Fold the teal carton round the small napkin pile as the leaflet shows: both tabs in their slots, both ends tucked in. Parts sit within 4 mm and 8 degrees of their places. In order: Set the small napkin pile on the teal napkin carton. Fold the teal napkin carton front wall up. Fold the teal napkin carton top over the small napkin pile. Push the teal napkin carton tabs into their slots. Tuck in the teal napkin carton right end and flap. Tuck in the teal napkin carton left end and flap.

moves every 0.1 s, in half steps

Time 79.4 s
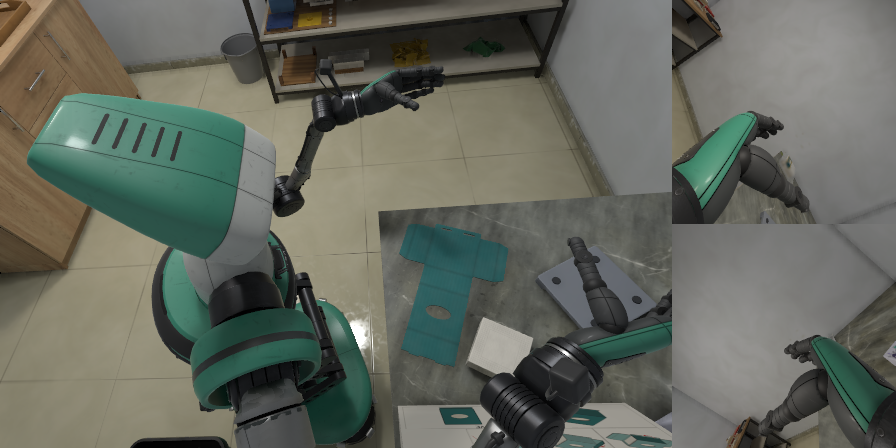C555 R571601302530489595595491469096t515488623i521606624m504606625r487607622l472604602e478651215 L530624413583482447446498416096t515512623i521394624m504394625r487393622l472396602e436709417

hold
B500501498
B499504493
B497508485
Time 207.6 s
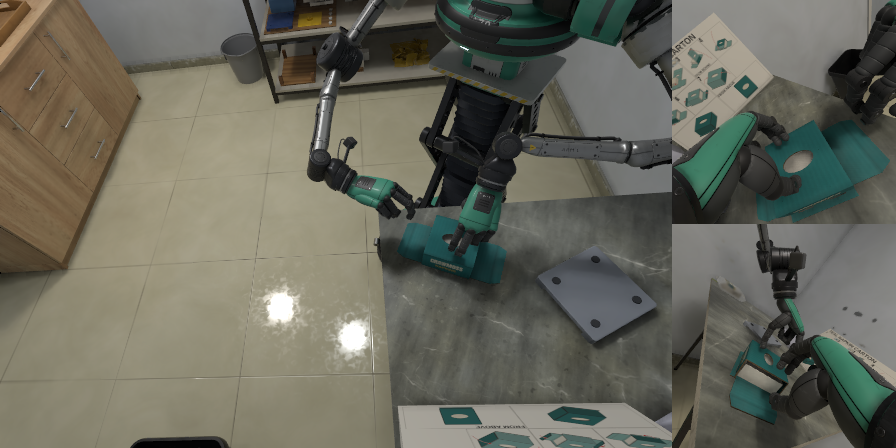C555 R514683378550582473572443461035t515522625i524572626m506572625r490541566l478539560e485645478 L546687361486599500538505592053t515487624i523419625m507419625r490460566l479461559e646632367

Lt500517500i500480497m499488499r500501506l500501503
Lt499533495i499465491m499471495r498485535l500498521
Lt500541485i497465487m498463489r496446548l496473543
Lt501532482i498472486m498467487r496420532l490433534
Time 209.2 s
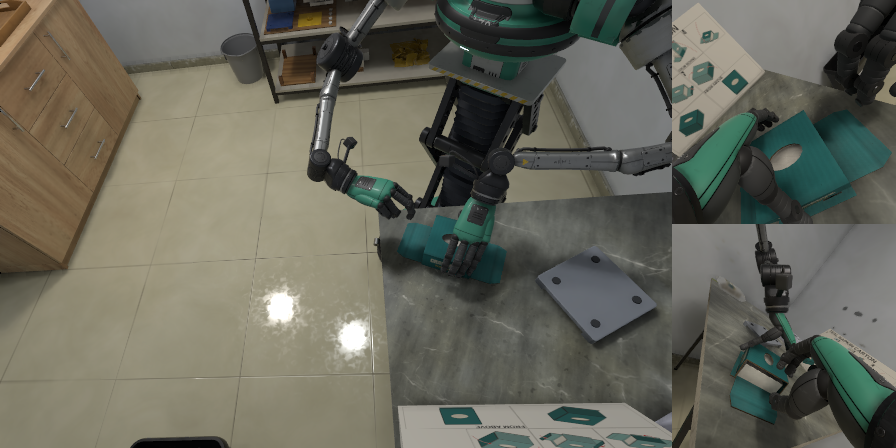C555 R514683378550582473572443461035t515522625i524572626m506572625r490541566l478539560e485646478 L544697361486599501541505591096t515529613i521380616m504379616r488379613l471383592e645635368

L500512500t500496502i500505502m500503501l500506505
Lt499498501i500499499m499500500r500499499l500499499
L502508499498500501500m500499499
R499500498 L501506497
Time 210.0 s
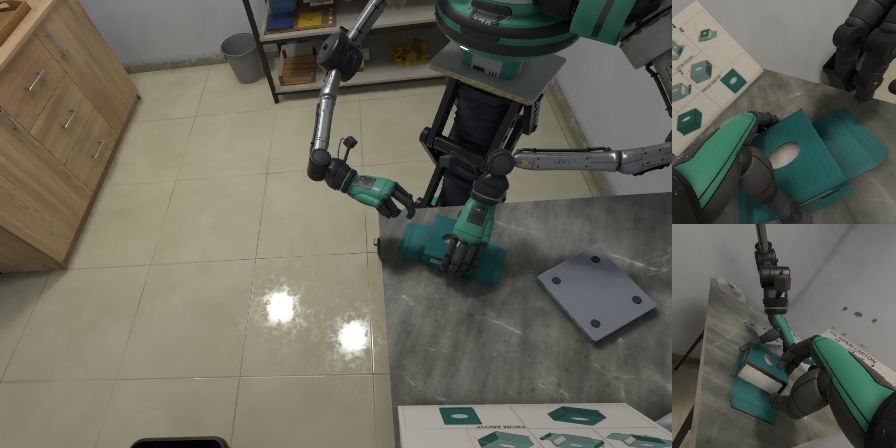C555 R514683378550582473572443461035t515522625i524572626m506572625r490541566l478539560e485646478 L544697361486599502541504591096t515526615i521387621m504388623r488389619l472392600e645635369

Li500516506m500513504r500513504l501509506
Li500503501m500513501r500513501l500502501
Lt499498502i500504502m500499500r500501500
Lt499493504i500505502m500498500r500501500l500501501
hold
Li499508503m500501500
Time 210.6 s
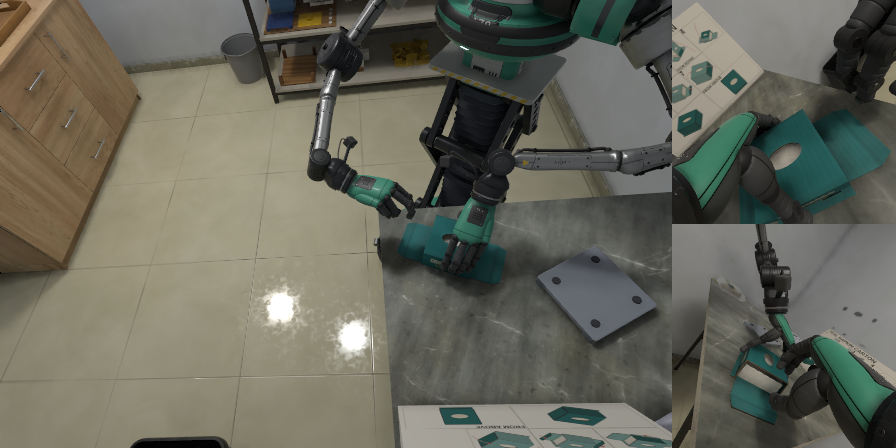C555 R514683378550582473572443461035t515522625i524572626m506572625r490541566l478539560e485646478 L544697361486599501541505591096t516525616i522389622m504393625r488395621l472395602e645635368

Ll500501500
hold
Lt499496501r500503501l500499500
hold
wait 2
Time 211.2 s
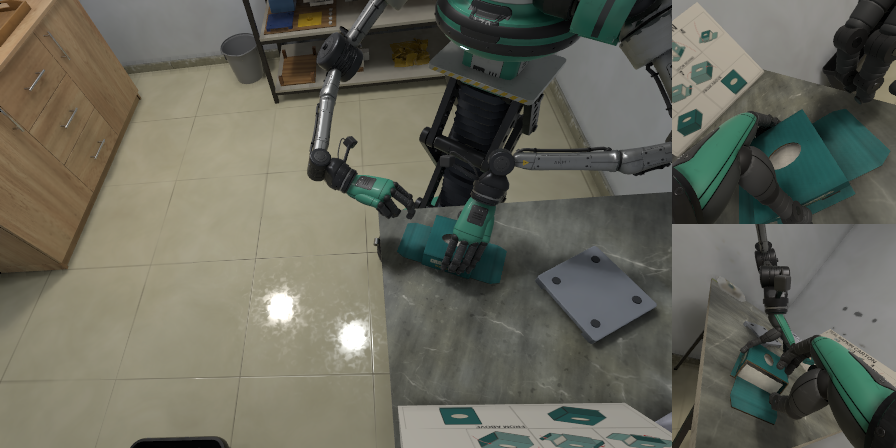C555 R514683378550582473572443461035t515522625i524572626m506572625r490541566l478539560e485646478 L544697361485599501541505591096t516524616i521388622m504394625r488395621l472393601e645635369

R502508496 L502502499
R508518495499500498500e506502494 L503494498
R516532492497500495500e514508488 L505484497
R521540489496500493500 L510476493500502500500
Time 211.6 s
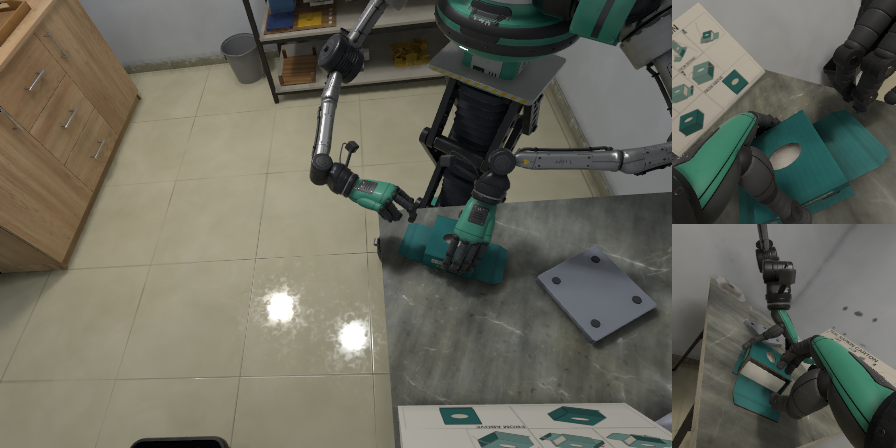C555 R516687377552581472571441462035t515522625i524572626m506572625r490541566l478539560e486646477 L544696361486599501541505591096t516525615i521389622m504394625r487395621l472394601e645634368

R524546489497500492500 L521476489500508500500t498495502i500509503
R524542489496500493500 L531480482500510500500
R521534491497500495500 L530486483500510500500t498493503i500510503m500502500r501504501
R512522492498502497500 L524492489500508500500
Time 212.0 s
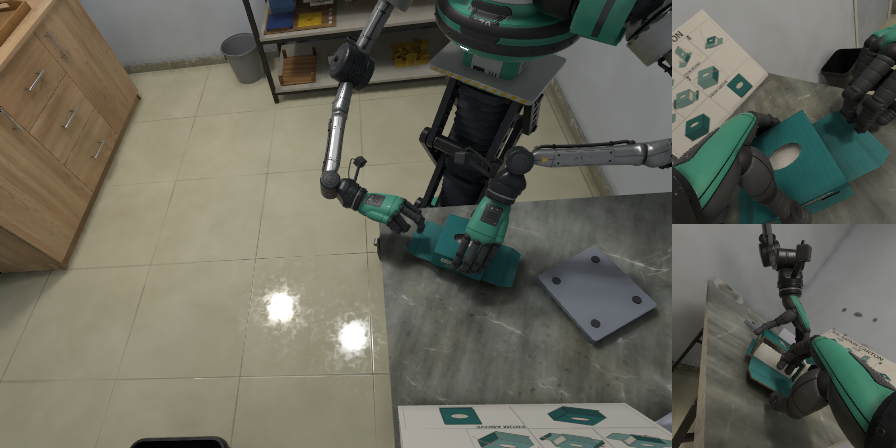C555 R521696375556577470568436463035t515522625i524572626m506572625r490541566l478539560e493650472 L550692358486599502547505588096t515524615i521390622m504394625r488395621l472394601e652627368

R505512497 L513496494t499492504m500503501l500501501
R500504500500500500500
L500500500
Li500510504m500505501r500506502l500503502
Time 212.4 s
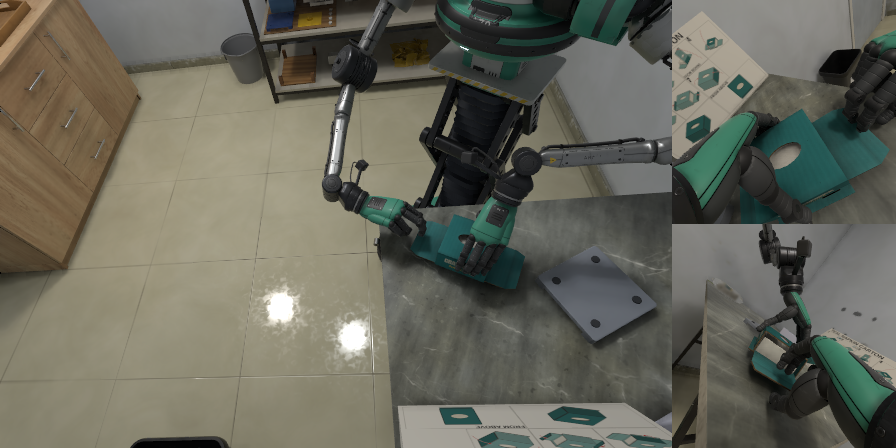C555 R521697374557577469567436463035t515522625i524572626m506572625r490541566l478539560e494650471 L552691357486599502548505587096t516523617i521390622m504393625r488394621l472394601e654625368

hold
hold
R510504493 L500496500t497493502i500513504m500504500r500504501
R519508485500498500500 L500494500
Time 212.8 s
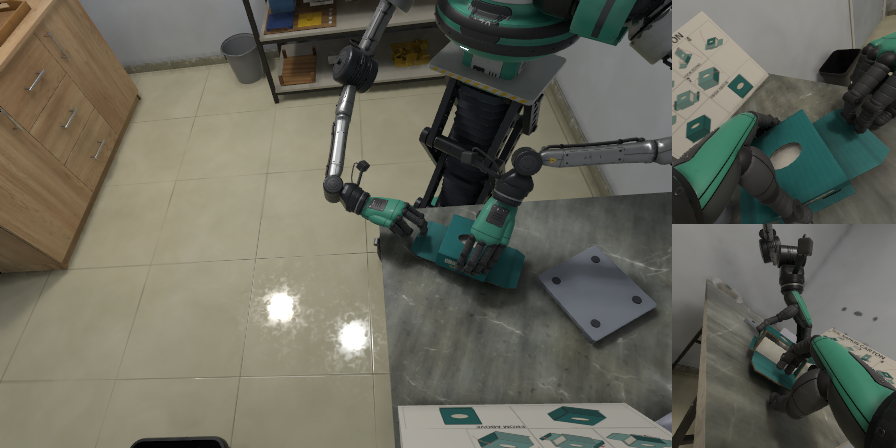C555 R522698374556577469567436463035t515522625i524572626m506572625r490541566l478539560e494650470 L552691357486599502548505588096t517523617i521389622m504394625r488395622l472395602e654625368

R526508481 L500494500
R527504483 Lt496493503i500510504r501504501
R528502484 L500504500
R527500487 L500512500
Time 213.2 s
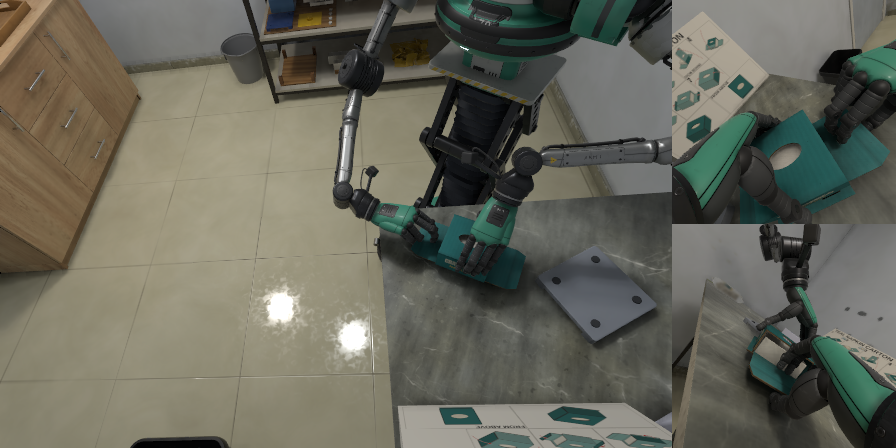C555 R529699369557577470567436464035t515522625i524572626m506572625r490541566l478539560e498650466 L552692357486599502548505588096t515524616i522388622m504394625r488394622l472395602e654625368

R516500492 L501520502
L501526502
L499528503
L498528501
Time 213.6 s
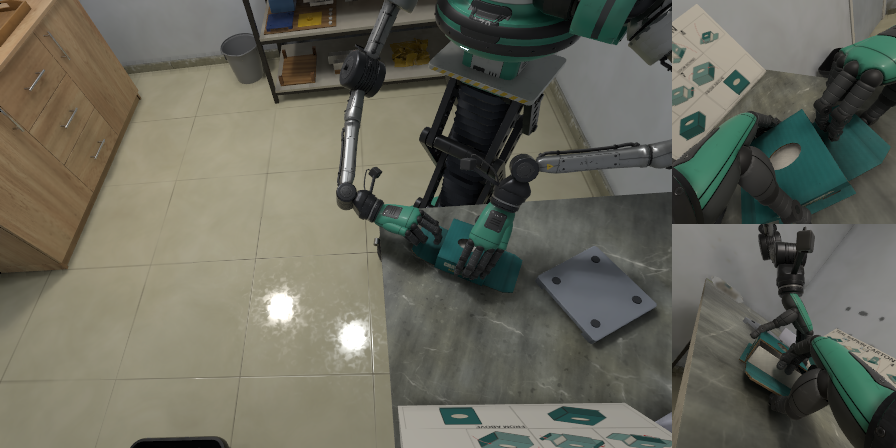C555 R530699369557577470568436464036t515521625i524572626m506572625r490541566l478539560e499650465 L552696357486599502548505588096t515524616i521388622m504394625r488395622l472395602e653627369

L500518500t498494503l500501500
Rt500501500
hold
Rt501502500 Lr500503501l500502501
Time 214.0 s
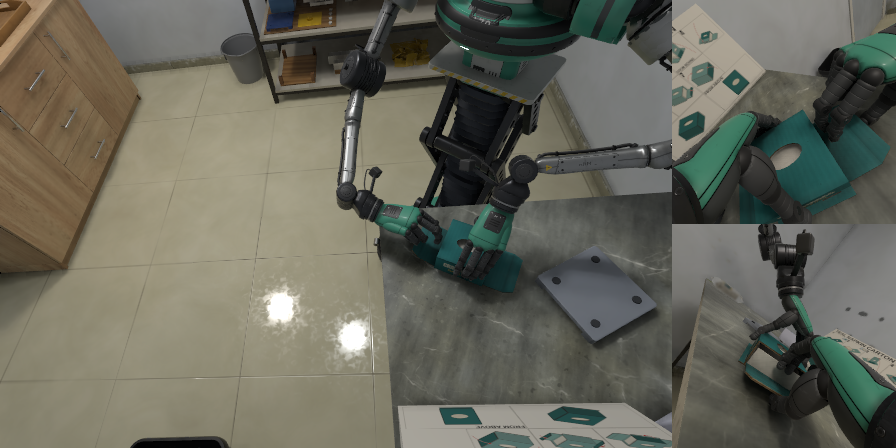C555 R530699369557577470568436464036t515521625i524572626m506572625r490541566l478539560e499650465 L551697356486599502548505587096t515524616i522389622m504395625r488395622l472396602e653628369

hold
hold
Rt501502499
R501500497
hold
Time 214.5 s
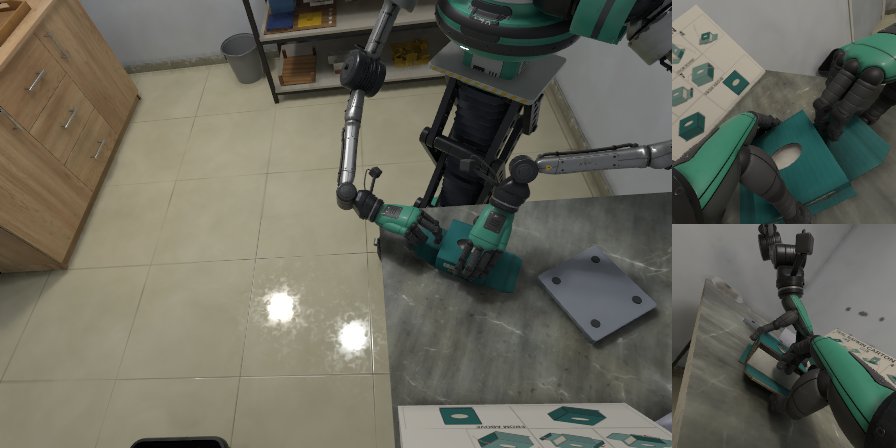C555 R530699369557577470568436464036t515521624i524572626m506572625r490541566l478539560e499650465 L551697356486599502548505587096t515523617i522389622m504395625r488395622l473396602e653628369

Rt501502500
Lt500494502i499513504l499501501
Rt500503500
R499500498502500503500t500499500i500493500m500494500
R500502500505500511500t500499500i500488500m500488500 L501512502m500503501l499500500
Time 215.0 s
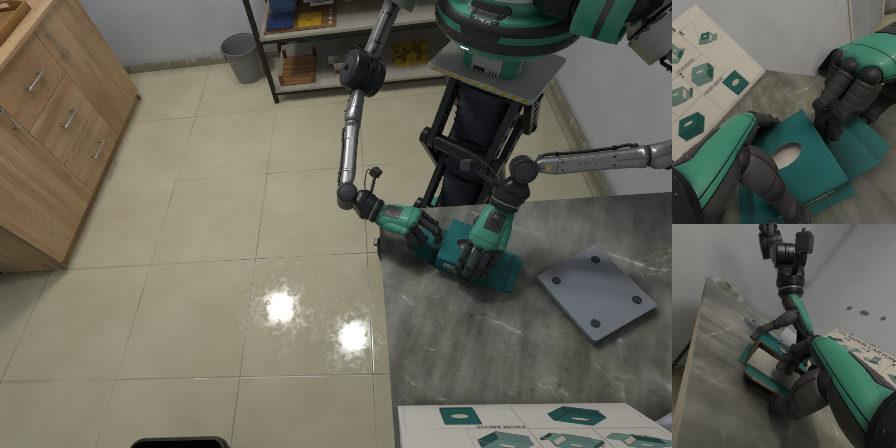C555 R530699369555578471569437463032t515521624i524568626m506569626r490541566l478539560e499650465 L552697356486599502549505587096t515522617i521391623m504395625r488395622l472395602e653628369

R500504500508500516500i500487500m500487500
R498504501510500520500t500503500i500500499m500501499e478488507
R498506501510502520500t501508499i499502498m500503498r500500499l500500499
R498506501509502518500t501513498i499500498m500501498r500500497l501500497
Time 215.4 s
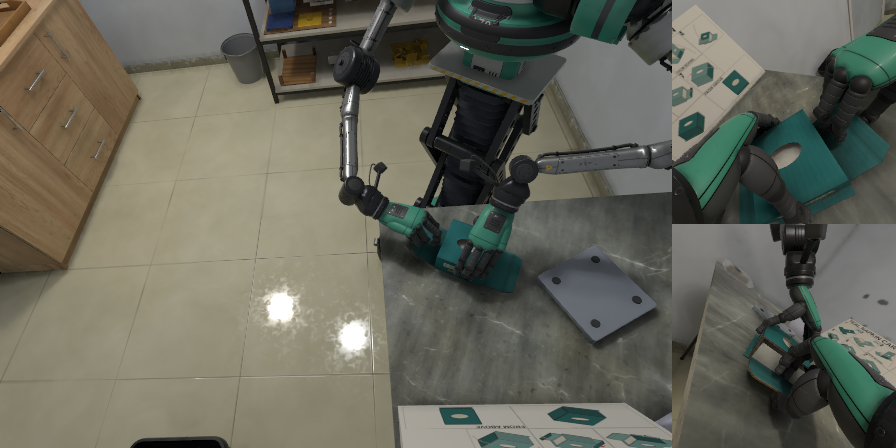C555 R530700369544587476576450459022t515526624i523563624m506564624r490541565l478539559e495648466 L552697357486599502549505587096t515522617i521391623m504394625r488395622l472395602e653628369

R498504501509500518500t502515496i499495498m500496498
R499502498510500520500r500500497l501501497
R501502497513500523500t501510497i500495499m500495499r500500497l501501497
R502504499513500523500i500496500
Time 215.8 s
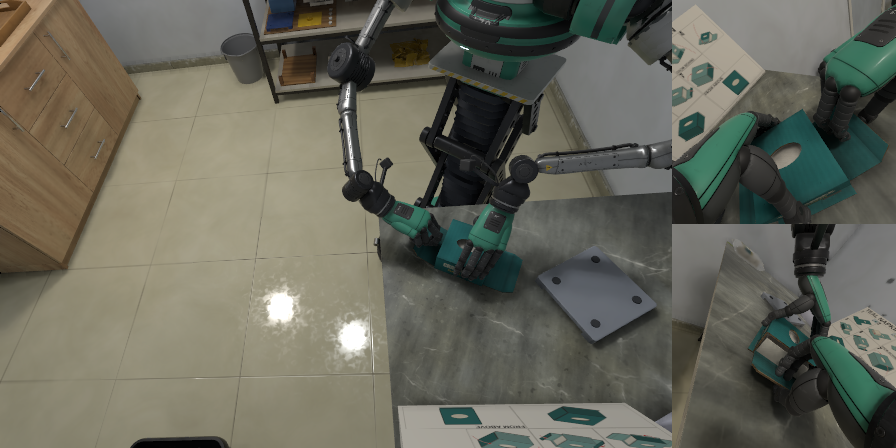C555 R529701369530594484583466455010t516535622i523559623m506560623r490541561l479540555e492645466 L552697357486599502549505587096t515522617i521391623m504394625r488395622l472395602e653628369

R500508500511500521500r500500497l500500498
R498512501512500518500t501508498m500496499l500500498
R498512501512500518500r500501497l500500498e492478484 Lt501495502m500504501r499504501l499501501
R497514502510498520500t500505499i500498500m500499500l500501498
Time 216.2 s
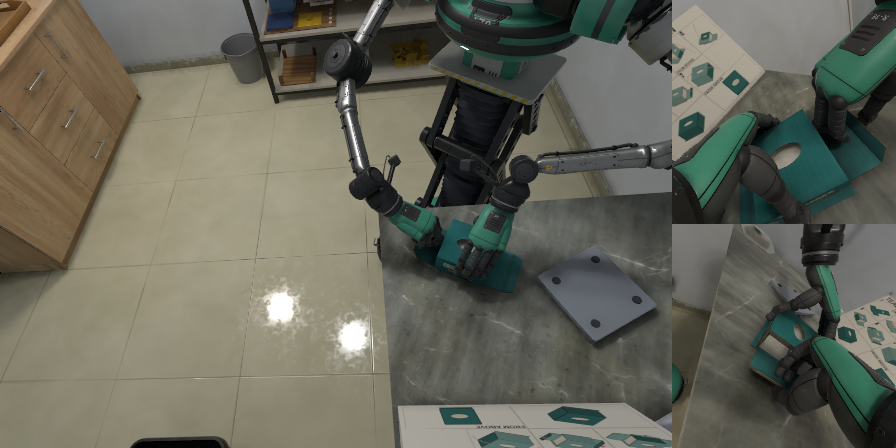C555 R529702369518598491586480453011t516533623i523559624m506558623r491541558l479540553e490641463 L552697357486599502549505587096t515522617i521391623m504395625r488395622l472395602e653628369

R497514502508498516500t500507498i500497499
R497512502t501511497i499493499m500497500r499501499
Rt501513496i499492498m500496499l500501499
hold
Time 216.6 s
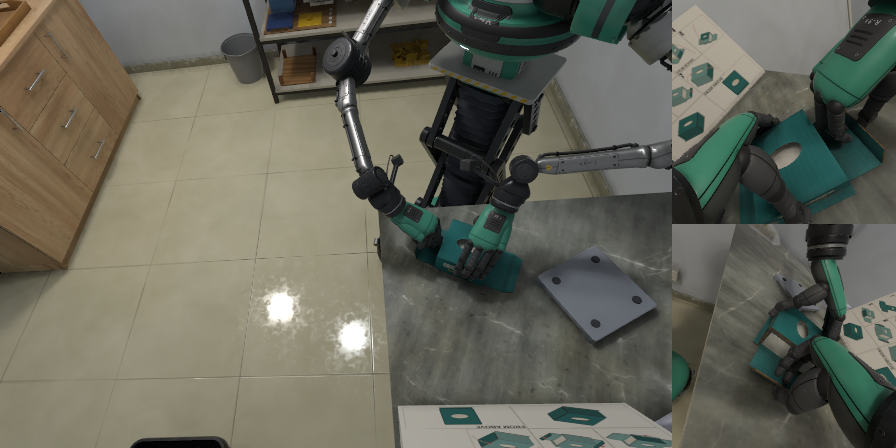C555 R529702369513599493587485453009t516534623i523559625m506555622r490542557l479541551e490640461 L552697357486599502549505587096t515522617i521391622m504395625r487395622l472395602e653628369

Rt501513496i499490498m500497500r500501499
R497506502501500502500t501510497i500493498m500501501r500501500l500500501
R498504501t500497500i501506500m500513503r500499504l501499503
R497502502499500498500t499481501i501520500m500526503r500497505l501498507
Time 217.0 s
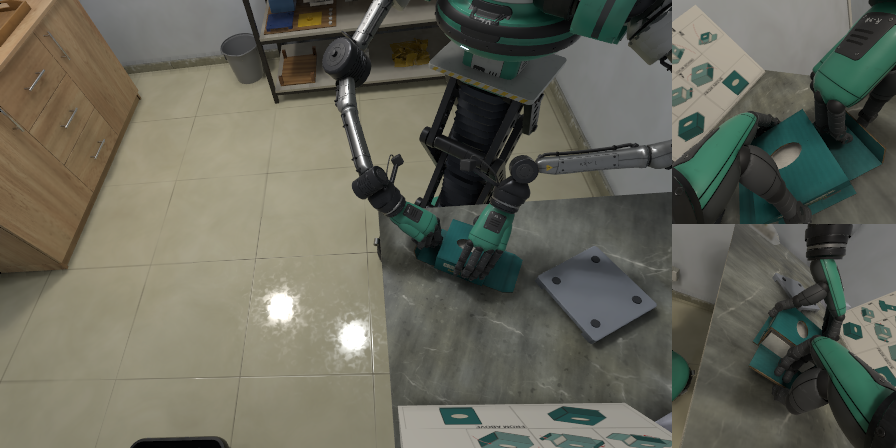C555 R529702370513599493587485453010t516533623i523559625m506557623r490542558l478541552e490640462 L552697357486599502549505587096t515522617i521391623m504395625r487395622l472395602e653628369

R497498502496500493500t499476501i502524501m500527502r500499504l500499505
R498494501492498484500t499476501i500521500m500524501r500500502l500499502
R498494501486498475500t500480500i499509500m500519499r500500502l500500502
R497496502483500470500t500484499i499502500m500516499r500500502
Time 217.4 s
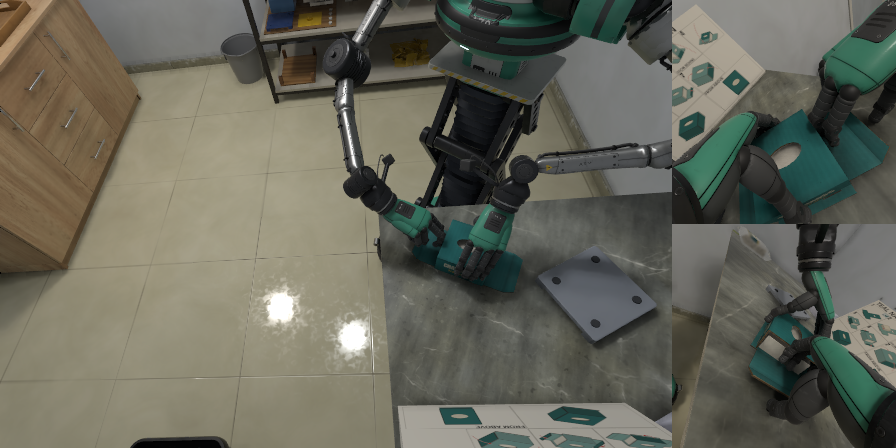C555 R528700370526595486584470455056t515512624i524585626m506581625r490540563l478539558e489642465 L552697356486599502548506587096t516522617i521391622m504395625r487395622l471395602e653628369

R492498503484500468500t500487499m500514499r500500502
R491498504484500468500t500488499m500512499r500500502l500500501
R491498504482500469500m500508500r500500502
R489498505482500469500m500496501
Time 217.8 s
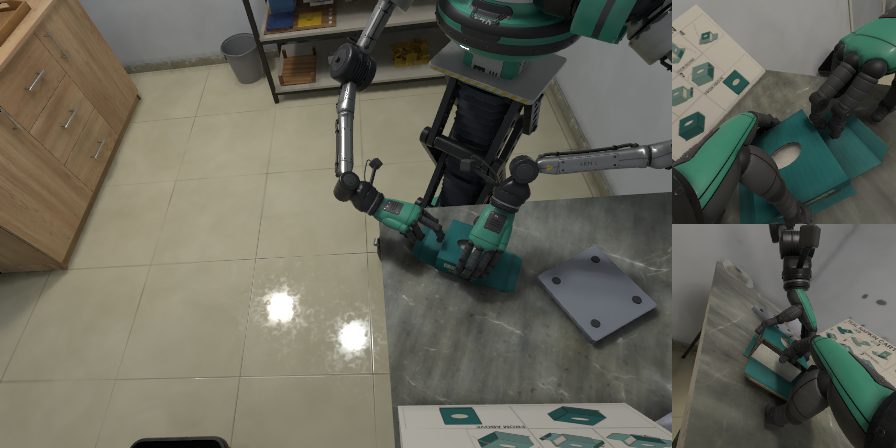C555 R527698370547585474575447460068t516507623i524584626m506594624r490541565l478540559e493648468 L552697356486599502548506587096t516522617i521391622m504395625r487395622l471395602e653628369

R489496505483500466500t500493500m500491501r500500501 Lt499495502r501504501
R489496505483500466500
R491496504484500468500t499496501
R494496502487500473500t499498500m500498500
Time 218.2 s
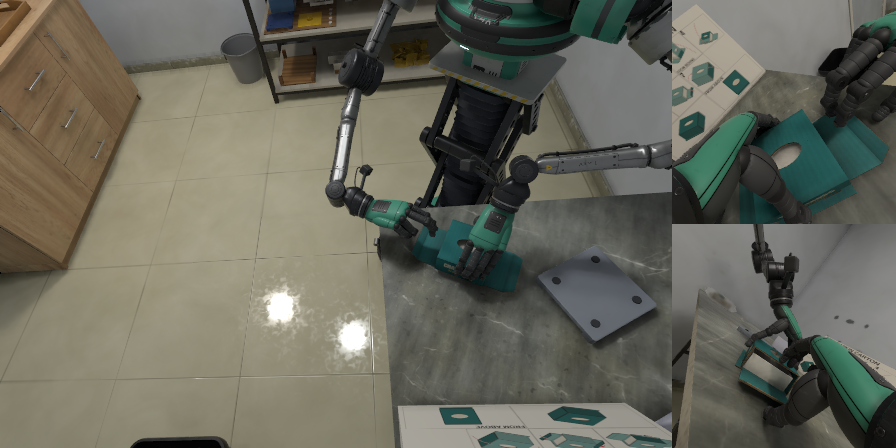C555 R526696371563570466562429467067t516503624i524584626m506585625r490540566l478540559e498651467 L552697356486599502548505587096t516522617i521391622m504395625r488395622l471395602e653628369

R498496501490500480500t499500500
R502496499t499502500
R501494497497500495500t500504500
R501494497t500505500
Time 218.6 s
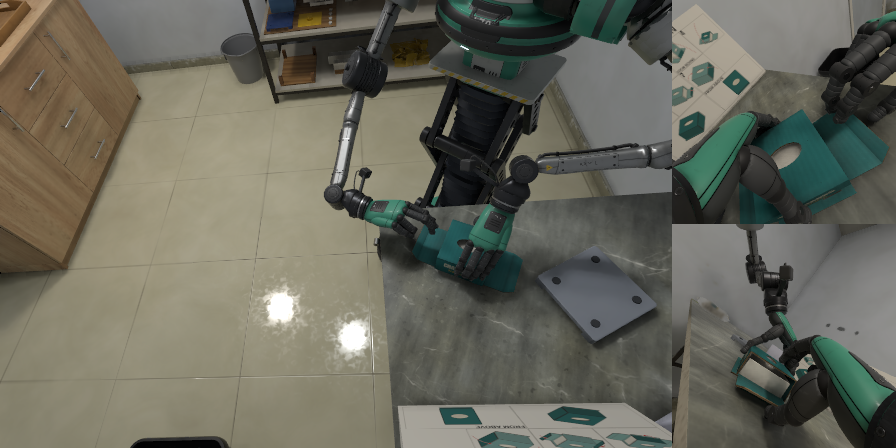C555 R526694371569563463555422471065t515505624i524584626m506584625r490540566l478540559e500651465 L552697356486599502548505587096t516522617i521391622m504395625r488395622l471395602e653628369

R502494496t500505500
R502496496499500498500t500503500
hold
hold
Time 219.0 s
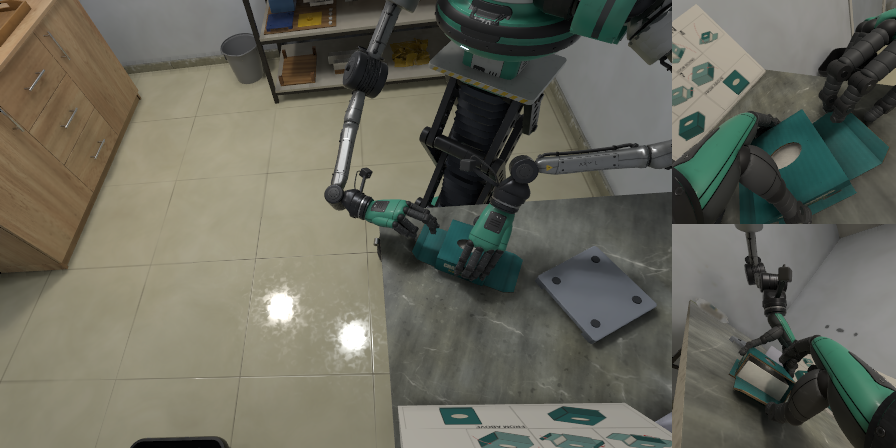C555 R526693371569562463555421471060t515509624i524584626m506584625r490540566l478540559e500651465 L552697356486599502548505587096t516522617i521391622m504395625r488395622l471395602e653628369

R502504496
R506508494
R507502493502498499500
R508496495
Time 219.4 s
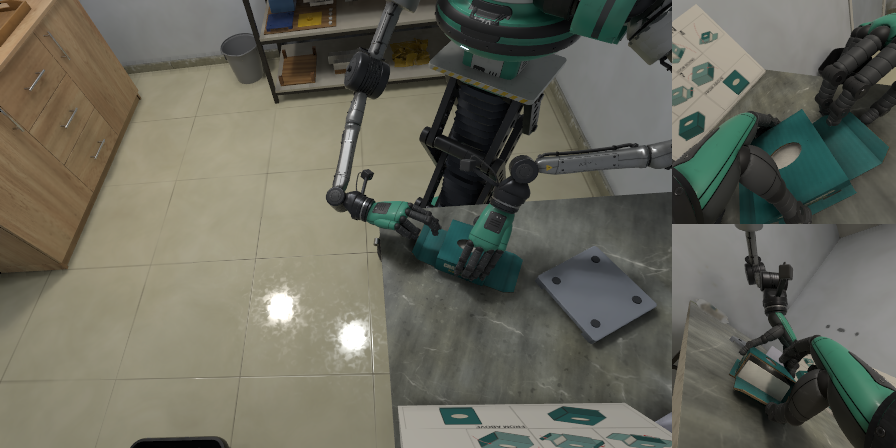C555 R528694370570562463554421471061t515509624i524584626m506584625r490540566l478540559e501651463 L552697356486599502548505587096t516522617i521391622m504395625r488395622l471395602e653628369

R510492493500500500500
R512492492
R513492491t500504501e495500503
R516494492e496500501
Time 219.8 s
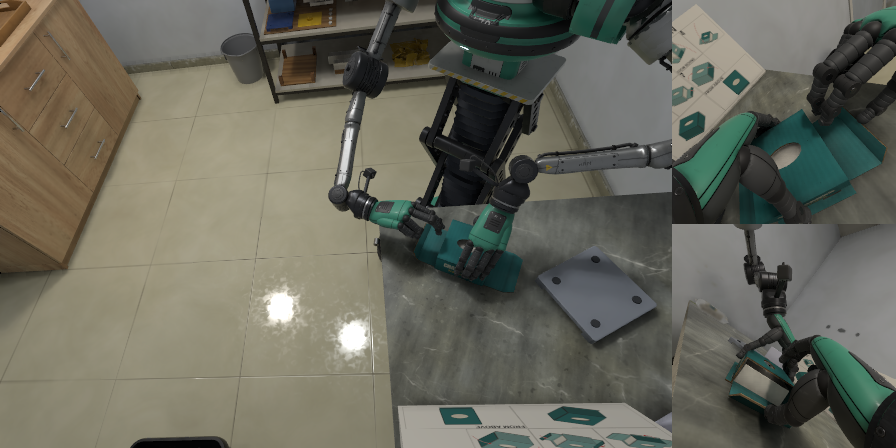C555 R529692369569562463555422471064t515506624i524584626m506584625r490540566l478540559e500651464 L552697356486599502548505587096t515522617i521391622m504395625r488395622l471395602e653628369

R518496491t500506501
R521498489t501508500
R521502489
R520506490t500507500
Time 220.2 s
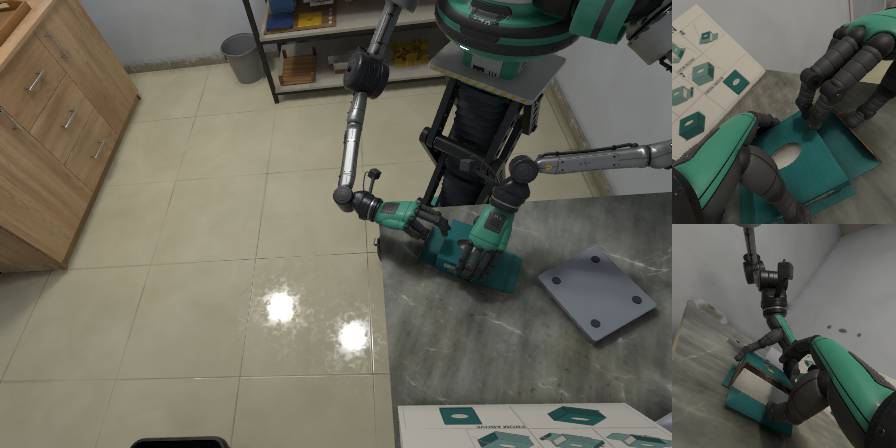C555 R532691367569562463555422471060t515510624i524584626m506584625r490540566l478540559e501651463 L552697356486599502548505587096t515522617i521391622m504395625r488395622l471395602e653628369

R516510492t500505500
R516512492
R514512493
R514514493
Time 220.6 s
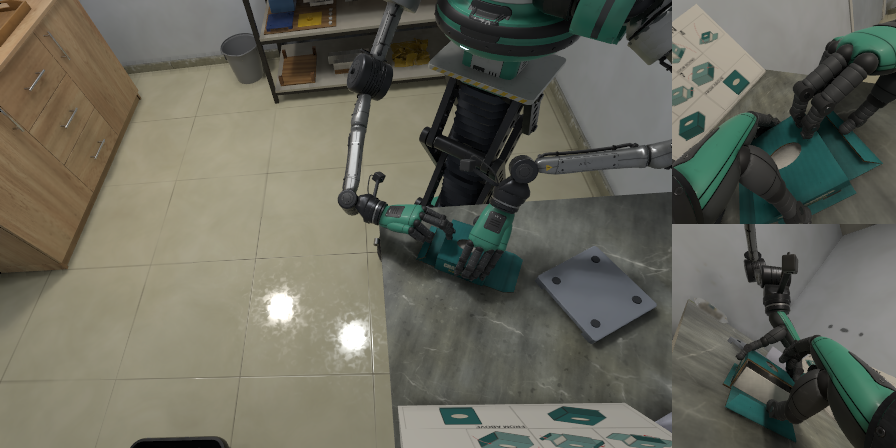C555 R535693366569562463555422471057t515512624i524584626m506584625r490540566l478540559e503651461 L552697356486599502548505587096t515522617i521391622m504395625r488395622l471395602e653628369

R511516495 Li500512504r500503501l501501500
R505516497t500498500
R499516498t500495500 Ll500499500
R497516499t500492501 Ll500498499
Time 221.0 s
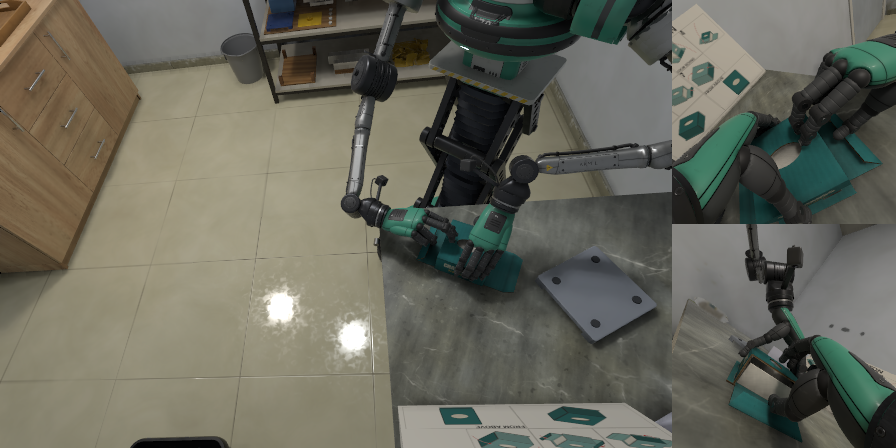C555 R537696365570561463554421472050t516520624i524584626m506584625r490540566l478540559e506650459 L552697356486599502548505587096t516522617i521390622m504395625r488395622l472394601e653628369

Rt499489501
Rt499487501
R494506502t499485500 Ll500502501
Rt499484500
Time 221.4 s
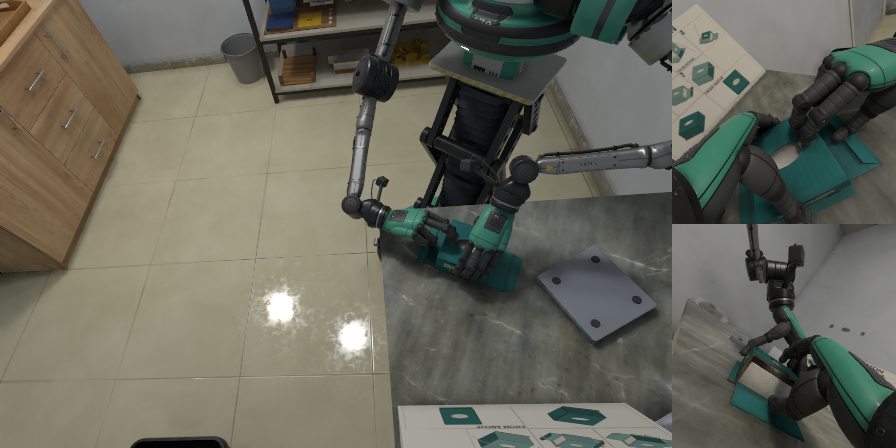C555 R537696365570561463554421472051t515518625i524584626m506584625r490540566l478540559e506650458 L552697356485599502548505587096t516522617i521390622m504395625r488395622l472394601e653628369

Rt499482499
Rt499482499 Li500513504l500498499
Rt499482499
R492506503t500482499 Ll499500500
R491506504t500491500i500498500m500497501 Ll500502502
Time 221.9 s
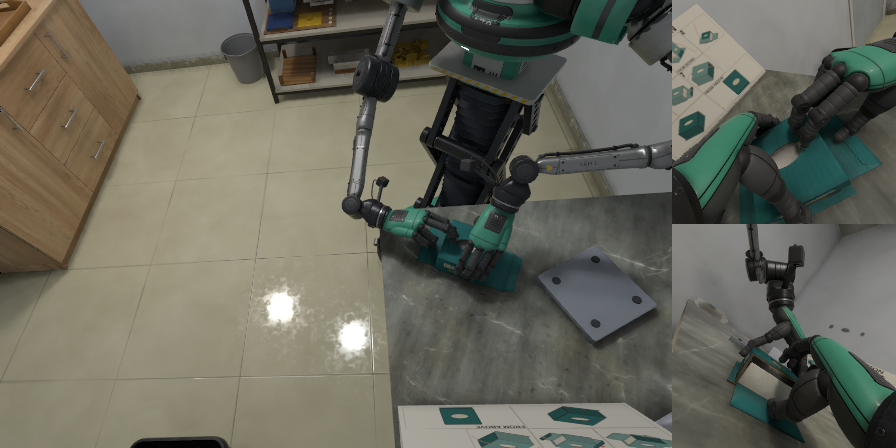C555 R537696365570561463554421472056t515514624i524584626m506584625r490540566l478540559e506650458 L552697356485599502548505587096t516522617i522391623m504395625r488395622l472393601e653628369

R483500506t500498500i500496500m500495500
R475492509t500499500i500496500m500495500
R470492512t500499500i500495500m500496500
R473500513500500500500t499500500i500497500m500497500
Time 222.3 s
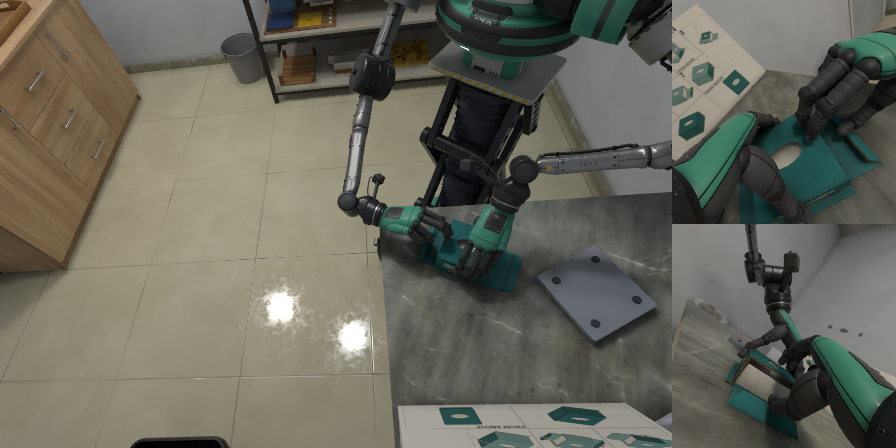C555 R534694367570561463554421472043t516521624i524580626m506579625r490540566l478540559e504651461 L552697356485599502548506587096t516522617i522391623m504395625r488395622l472395602e653628369

R474504512t499494501m500499500 L499506503
R476506511501500497500t499490501 L501500502
R479508509t499488502 L499490503
R486512507499500498500t498486501 L498480501
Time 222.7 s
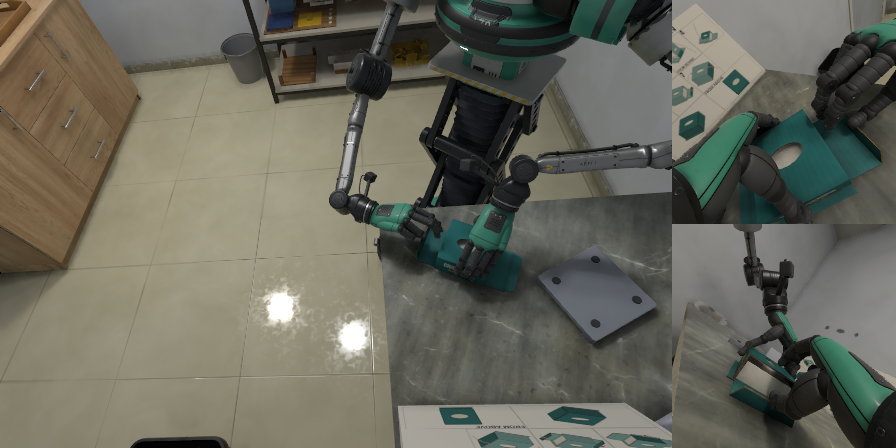C555 R530694369571560463553420472039t517524623i524578626m506578625r490540566l478540559e502650461 L552697357486599502548505587096t516522617i522391623m504395625r488395622l472395602e653627369

R490516507t497485501 L500478500
R498518504499500498500t496484501 L502484499
R506510498498500497500t497489500 L500490500t497494502
R509504496 L499496498
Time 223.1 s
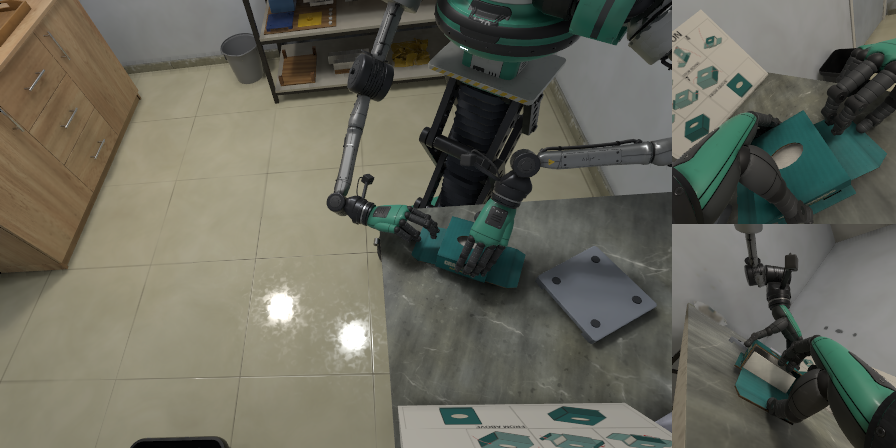C555 R528696369572558462552419473049t515514625i524578626m506578625r490540566l478540559e504649459 L552693357486599501548506588096t517523617i522392623m504395626r487395622l472395602e654626368

R511504495499500498500 L500510500
R511504495 L500522500503500501500
R509504496t499493500 L500526500
Rt499494500 L499526503
